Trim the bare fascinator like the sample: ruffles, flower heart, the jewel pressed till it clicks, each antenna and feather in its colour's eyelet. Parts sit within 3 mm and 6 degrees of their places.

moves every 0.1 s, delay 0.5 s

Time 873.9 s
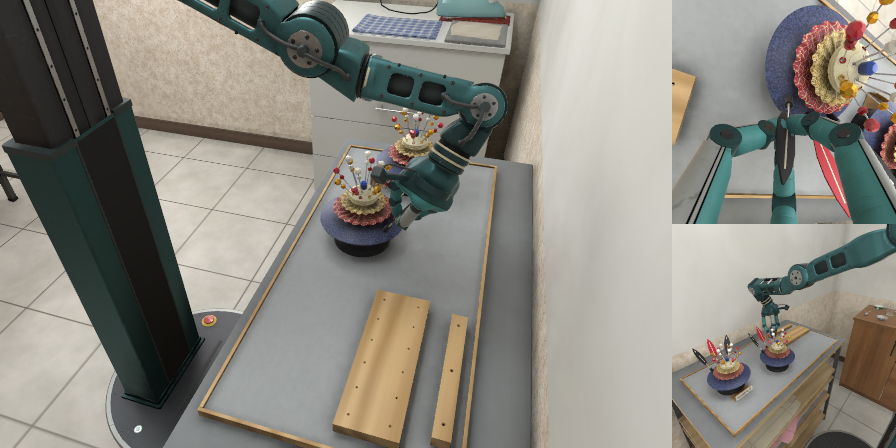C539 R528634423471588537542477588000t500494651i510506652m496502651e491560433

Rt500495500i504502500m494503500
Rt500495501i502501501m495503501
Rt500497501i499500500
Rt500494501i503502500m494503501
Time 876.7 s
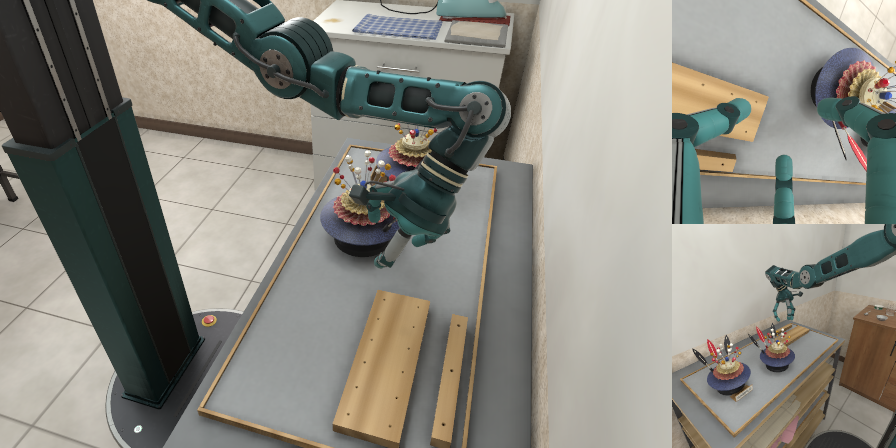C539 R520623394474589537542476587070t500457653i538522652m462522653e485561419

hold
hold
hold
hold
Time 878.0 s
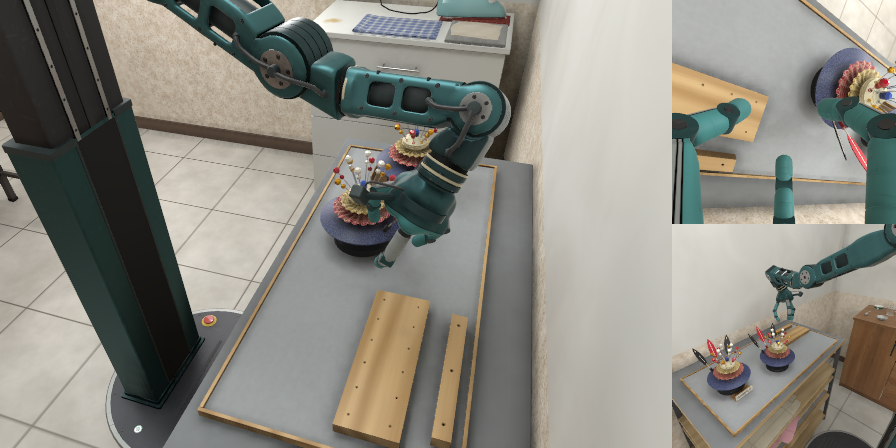C539 R520623394474589537542476587070t500457653i538522652m462522653e485561419

done
